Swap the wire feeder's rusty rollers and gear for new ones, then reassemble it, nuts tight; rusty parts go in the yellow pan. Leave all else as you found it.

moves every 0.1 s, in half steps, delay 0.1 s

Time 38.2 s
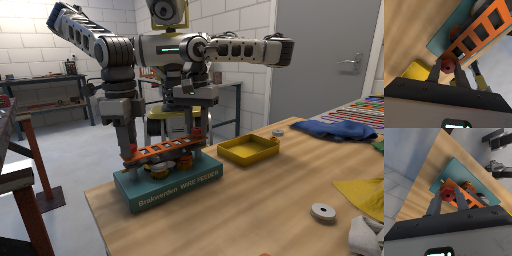C519 R461553363500600500500500600032e415476414 L501553389500600500407500536031e564502423

R500498500500388500500 L500498500500390500500
R500498500500386500500 L500498500500388500500e500500500
R500498500500384500500 L500498500500388500500
R500498500500384500500 L500498500500388500500
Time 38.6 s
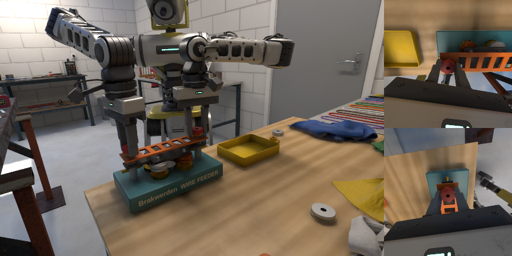C519 R461553363500600500418500558032e413480413 L501553389500600500415500447031e564502423

R500498500500384500500 L500498500500388500500
R500498500500384500500 L500498500500388500500
R500498500500384500500 L500496500500388500500e500502500
R500496500500384500500 L500496500500388500500
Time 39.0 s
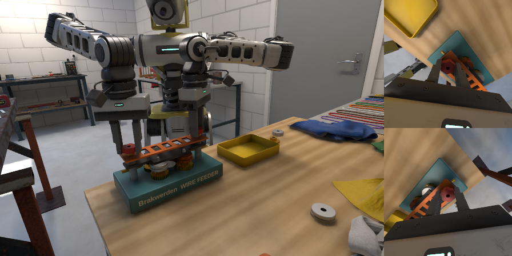C519 R461553363500600500401500486032e411482413 L501553389500600500473500404031e564504423

R500496500500384500500e496500502 L499496498500388500500
R500496500500384500500 L499496498500388500500
R500496500500384500500 L499496498500388500500e497500499
R500496500500384500500 L499496498500388500500
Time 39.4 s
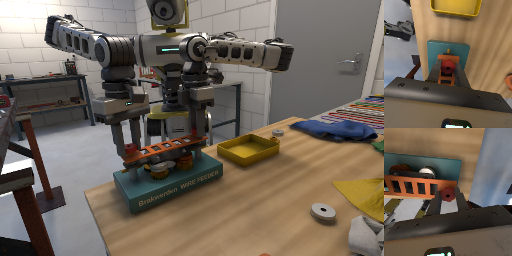C519 R461553363500600500447500415032e411483413 L501553389500600500553500415031e564505423

R501496502500384500500 L499496498500388500500
R501496502500384500500 L499496498500386500500
R501496502500384500500 L499496498500386500500
R501496502500384500500 L499494498500388500500e497502499
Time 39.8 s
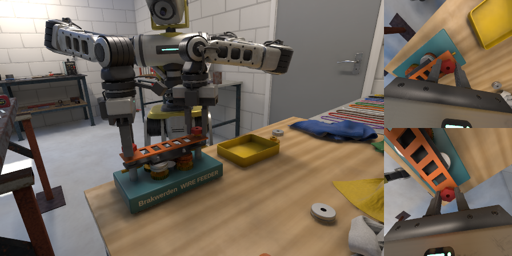C519 R461553363500600500541500409032e409486412 L501553389500600500600500494031e563507423

R501496502500384500500 L499494498500388500500
R501494502500386500500 L501494497500388500500
R500500500500386500500 L502500499500388500500
R500502500500388500500 L500502500500392500500e501508502
